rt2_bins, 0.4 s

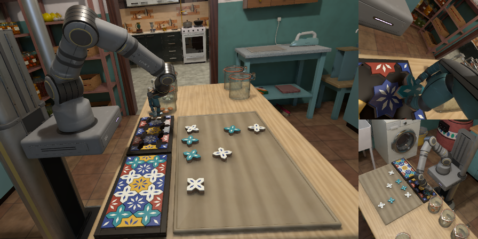R 349 132 841, 0 1 -100, -59 80 1, 16, tips 13 20 104, 13 59 105, 6 38 53. Base. Camera 491 -727 1223, -4 90 -44, 100 1 -8

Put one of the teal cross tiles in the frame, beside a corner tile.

0 106 130 119 127 128 148 252 127 126 129 127 131 129 128 128 128 128 128 128
